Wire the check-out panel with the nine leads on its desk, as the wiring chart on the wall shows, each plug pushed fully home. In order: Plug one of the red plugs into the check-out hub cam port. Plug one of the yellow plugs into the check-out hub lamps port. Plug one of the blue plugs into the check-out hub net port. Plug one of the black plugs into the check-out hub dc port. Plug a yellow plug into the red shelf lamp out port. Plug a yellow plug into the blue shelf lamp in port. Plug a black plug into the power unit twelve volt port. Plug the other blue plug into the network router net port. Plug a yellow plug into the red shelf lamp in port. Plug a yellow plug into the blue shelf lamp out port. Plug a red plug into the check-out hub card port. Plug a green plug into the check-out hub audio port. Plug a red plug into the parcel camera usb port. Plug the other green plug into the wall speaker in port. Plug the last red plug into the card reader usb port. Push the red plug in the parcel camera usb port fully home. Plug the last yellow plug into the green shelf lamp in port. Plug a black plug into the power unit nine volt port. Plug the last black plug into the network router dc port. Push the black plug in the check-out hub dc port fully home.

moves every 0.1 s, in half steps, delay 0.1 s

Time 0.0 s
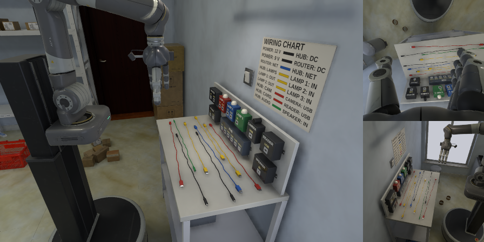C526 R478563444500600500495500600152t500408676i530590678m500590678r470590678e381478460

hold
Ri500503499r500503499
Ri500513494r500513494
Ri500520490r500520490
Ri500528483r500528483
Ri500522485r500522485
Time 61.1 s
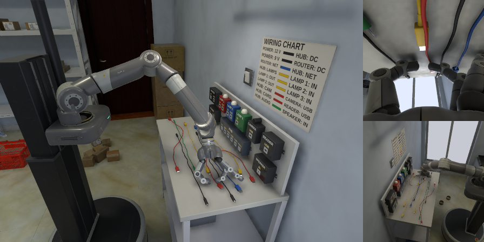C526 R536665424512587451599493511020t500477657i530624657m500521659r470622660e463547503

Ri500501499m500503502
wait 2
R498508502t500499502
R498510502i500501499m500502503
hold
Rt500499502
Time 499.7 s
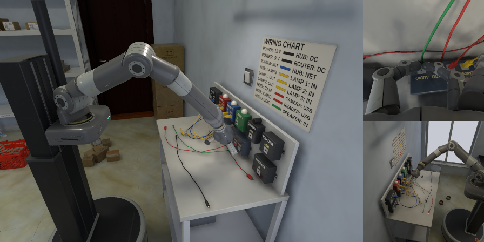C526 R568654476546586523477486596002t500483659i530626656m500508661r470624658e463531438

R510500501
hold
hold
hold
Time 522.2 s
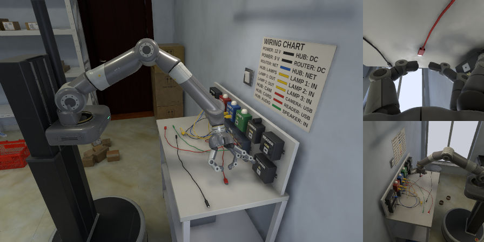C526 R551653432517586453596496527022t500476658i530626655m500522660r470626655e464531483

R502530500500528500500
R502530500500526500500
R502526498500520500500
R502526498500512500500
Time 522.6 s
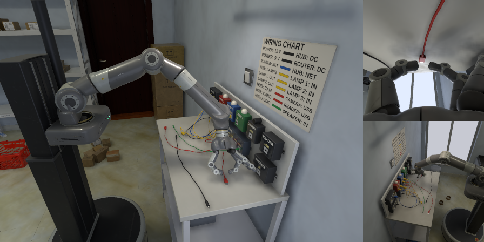C526 R552659432507586450600496507022t500476658i530626655m500522660r470626655e468541484

R500526500500506500500
R500524500
R500518500
R500512500
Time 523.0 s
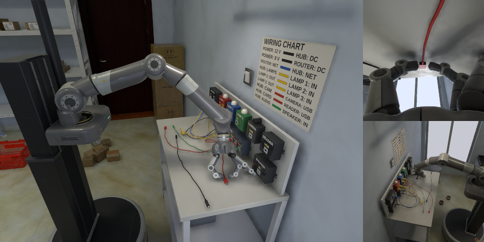C526 R552665431505586450600496503022t500476658i530627655m500522660r470626655e470547484

R500508502i500498502
R500508502i500497503
hold
Ri500499501
Ri500502498
Rt500504501i500497502m500496500r500499502
R500508502i500497503m500495500
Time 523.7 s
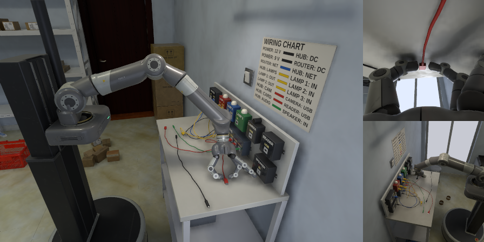C526 R552665431506587450600495503022t500477657i530628654m500522660r470626655e470547484

Rm500495500
Rt500503501m500495500
Rt500503501m500495500
Rm500495500
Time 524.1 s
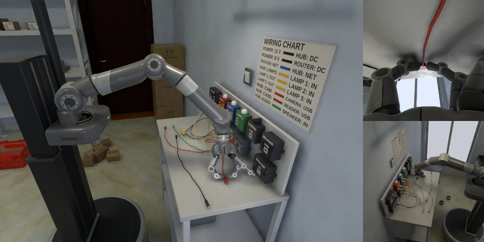C526 R552665431506587450600495503012t500480658i530627654m500515660r470624658e470547484

Rt500504500m500495500
Rt500502499m500495497r500501499
Rt500507495i500494505m500486491r500498502
Rt500512492i500490508m500478485r500494505
Rt500514492i500492507m500476484r500491507
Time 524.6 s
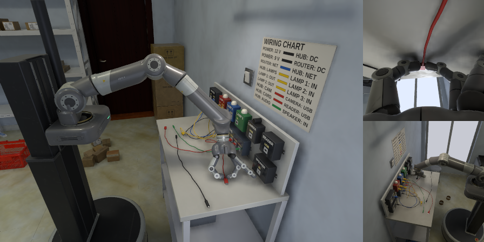C526 R552665431506587450600495503009t500481658i530627655m500514661r470623659e470547484

R498500500t500516492m500475484r500491507
R496490500i500493506m500475483r500494505
R496476498t500516491i500493506r500497502
R498466500t500516490i500492506m500476484
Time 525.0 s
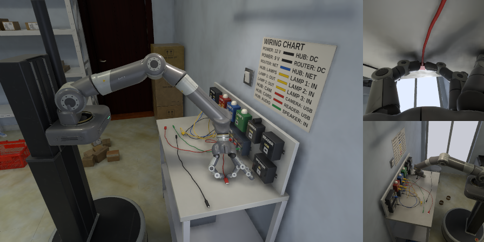C526 R552664432506587450600495503009t500481659i530623659m500513661r470610669e470546484

R500456500t500514491i500492506m500481488r500498501
R500450500t500510493i500492506m500486492r500495503
R500458500t500509494i500492505m500489493r500495503
R500470500i500492505r500495503
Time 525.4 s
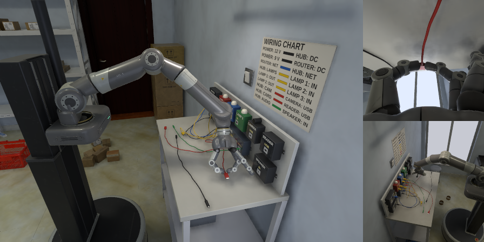C526 R552655431506587450600495503009t500480659i530613666m500512660r470607671e468540484

R500486498i500492505m500489494
Ri500492505
Ri500492505
hold
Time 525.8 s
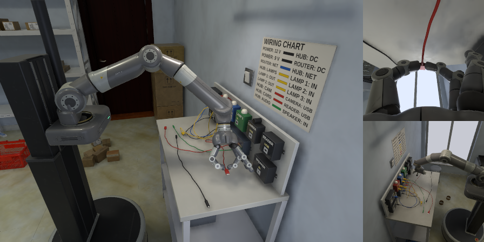C526 R552651431505587450600496503009t500481659i530603672m500513661r470602673e467538484

R500500500
R500496502500496500500
R502494504500490498500
R503490508500482496500
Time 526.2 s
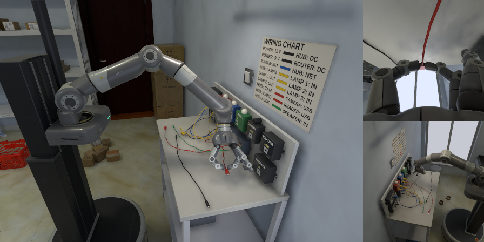C526 R552651431506586450600496504009t500481659i530598675m500513661r470602674e467538484

R501486510500476496500
R503482512500470496500i500500499m500487492
R503480512497466494500t500510494m500485491
R504478514497464494500t500512492i500499500m500482489
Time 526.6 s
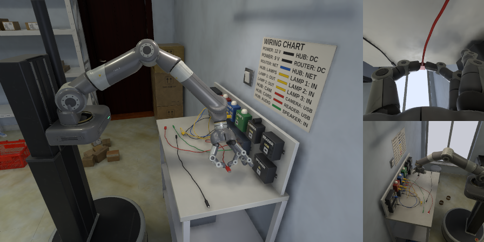C526 R553648433517586452597493522009t500481659i530598676m500513661r470602674e463531485

R504478514499464494500t500513492i500497501m500480488
R503480512500464496500t500515491m500478486
R501480512498466498500t500516490m500476484
R502478514498466498500
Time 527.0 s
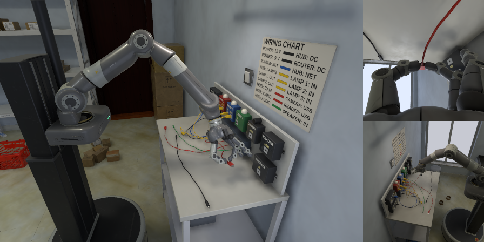C526 R554643436533584458587490548009t500481659i530595676m500513661r470602674e458522484

R502476516500464498500
R501476512500464498500t500516489
R503478512500464498500
R504480514500464498500
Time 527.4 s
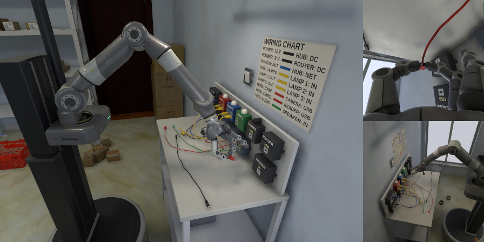C526 R555638440545583467571490570009t500481659i530595676m500513661r470602674e453514479

R501478512498466498500
R501478512498466498500
R504478514500464500500
R503478512500464500500
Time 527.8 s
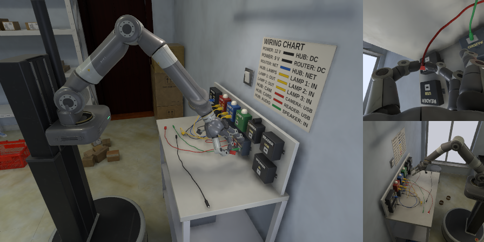C526 R556634443553582479549491587009t500481659i530595676m500513661r470602674e449508470

R503478510500464498500
R504478514500464498500
R504476514500464500500
R505478511500464502500e483504397
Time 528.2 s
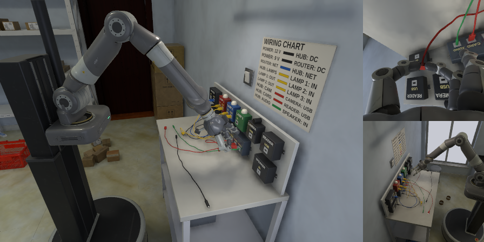C526 R557629447558581493523492597009t500481659i530595676m500513661r470602674e445504453

R507478511498464504500
R508478515497464506500
R508476513497466508500
R510478513497468508500
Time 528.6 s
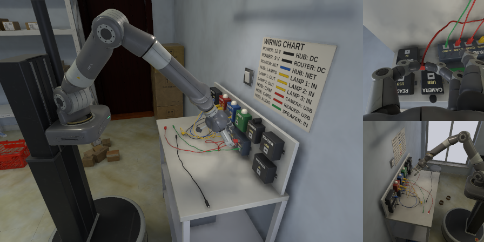C526 R558624450555583506496495600009t500481659i530595676m500513661r470602674e442506434

R514482514497470508500
R528494515497478506500
R540506513498488502500
R538512512
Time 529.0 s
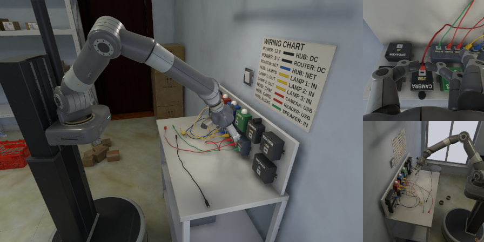C526 R561620453548586515475498597009t500481659i530595676m500513661r470602674e444512423

R525510509t500515490m500478486
R512504503500500500500t500512492i500497501m500483490r500498501
R506500501t500508495i500496502m500489494
R504500502i500498501
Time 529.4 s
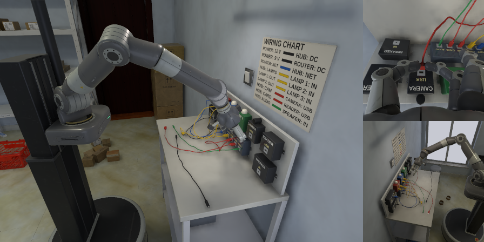C526 R567622455547587515473497596009t500481659i530594676m500513661r470602674e449518423

Ri500501500
hold
hold
R508500499
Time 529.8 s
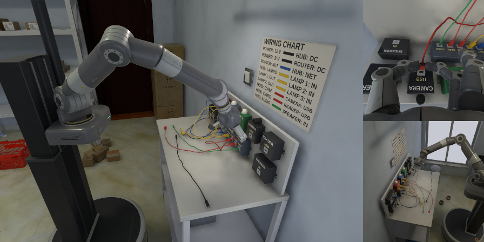C526 R568622455547587515473497596009t500481659i530593677m500513661r470600674e449518424

R516498500502500500500
R518498502
R516498502
R515502504
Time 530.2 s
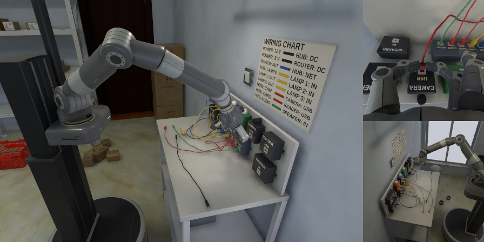C526 R571622455547587516473497596009t500481659i530593677m500513661r470600674e451520424

R513504505
R511502505
R511498505
Rt500510494i500501499m500486492
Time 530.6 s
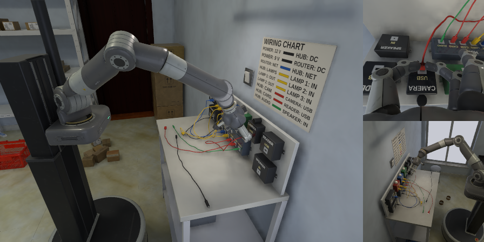C526 R573622456547587516473496596009t500481658i530593677m500513661r470600674e453522424

Rt500511493m500483490
R506500501t500513492m500481488
Rt500514491m500479486
R506500501500500498500t500516490m500476484
R504500502503498490500
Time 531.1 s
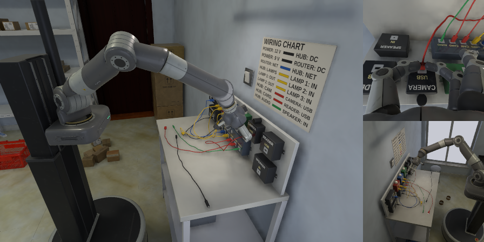C526 R574622456547587516473497596009t500481658i530594676m500513661r470600674e453522425

R504502502506498479500
R504502502509498475500
R504498502509496473500
R504498502507496473500
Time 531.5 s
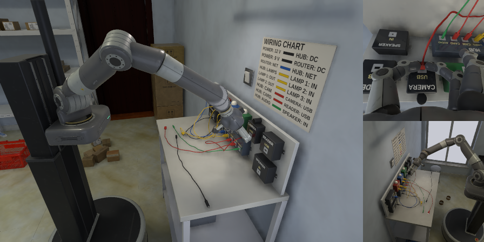C526 R574623456558579520472496596009t500481658i530594676m500513661r470600674e450521421

R506500501507496475500
R506500503509496475500
R506500503509498475500
R511500505506498483500
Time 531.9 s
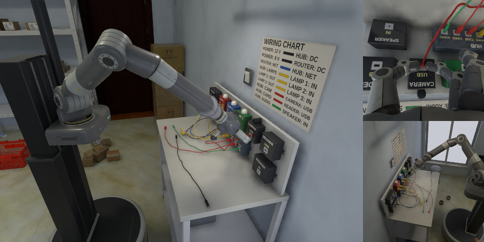C526 R574623456571566525469497595009t500481658i530594676m500513661r470600674e447520417

R513498506
R517498508
R519498510
R517498508
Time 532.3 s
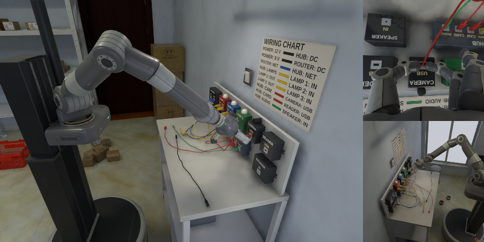C526 R575623456575560528468496595009t500481658i530594676m500514661r470600674e448521417

R517498506
hold
Rt500515491m500474483
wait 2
R508500503
R502500500
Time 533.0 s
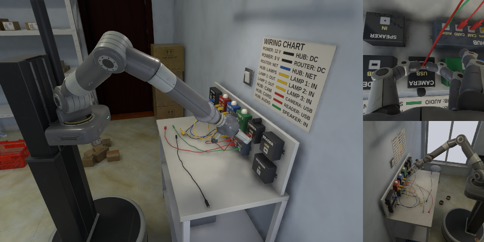C526 R576623457575560527468496595009t500482658i530594676m500514661r470600674e448522417

R498500498
R496500497
R496500497
hold
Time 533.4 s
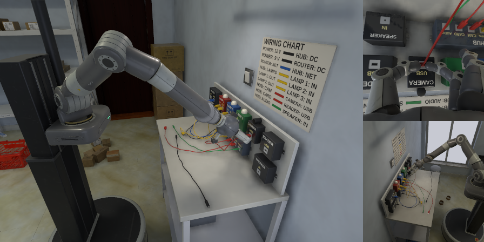C526 R576623457575560528468497595009t500481658i530594676m500514661r470600674e448521417

hold
R500500498t500508495m500486492
Rt500500499m500499500
Rt500498500m500501500
Rt500497500m500503500
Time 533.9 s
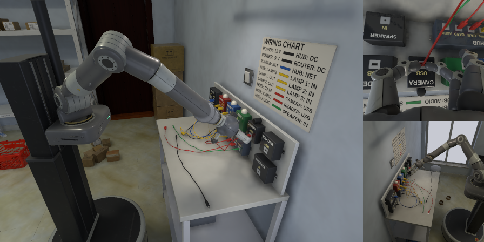C526 R575623456575560528468497595009t500481658i530594676m500514661r470600674e448521416

R496492497t500495501m500504500
R490482497498500502500t500494500i500509496m500508499r500507496
R486474500499500508500t500496500i500516491m500506499r500513492
R486474500498502514500t500498500i500517491r500513491
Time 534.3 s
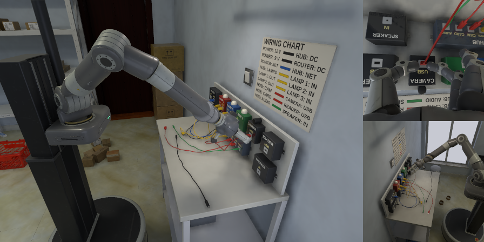C526 R574621455575560527468497595018t500477658i530596675m500518661r470602674e446520416

R485474496496502521500i500516490r500511492
R484472500495502525500t500501500i500513491r500510492
R484474498493502529500t500501500i500511491r500510492
R486474500493502529500i500508494m500499500r500508494
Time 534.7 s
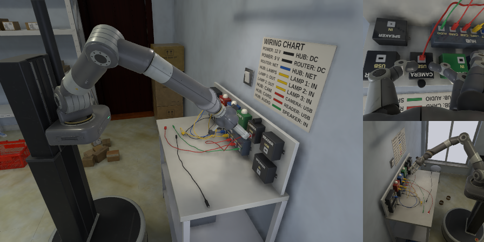C526 R571615455566571525470495595023t500475658i530616664m500522660r470617664e442517415

R488478499495502523500
R490482499496502519500i500502498
R494488501497500512500
R498492502499500508500r500501499
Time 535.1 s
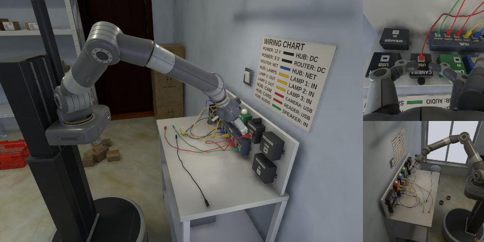C526 R567611455553582521472494596022t500476658i530624657m500521660r470624658e443515417

R498496500
R498498500500500504500r500502498
R498500500500500502500
hold
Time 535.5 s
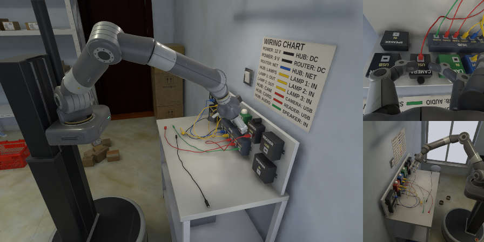C526 R567609455549584520473493596022t500476658i530624657m500521660r470623659e443515418

R500500498
hold
hold
hold
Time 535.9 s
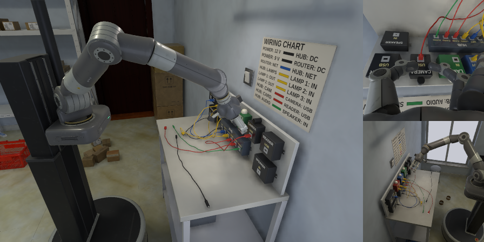C526 R567610455549585520473493596022t500476658i530624657m500521660r470623659e443515418

R491504511500496500500
R481508524500490500500
R467512542498484500500
R457516558498478500500
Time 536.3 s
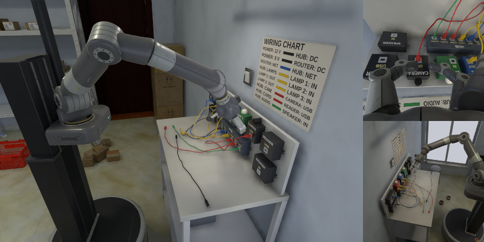C526 R565611457548585522469493595022t500476658i530624657m500521660r470623659e443515417

R446522569500472500500
R440526574500468500500
R437526578500468502500
R437526580500468502500
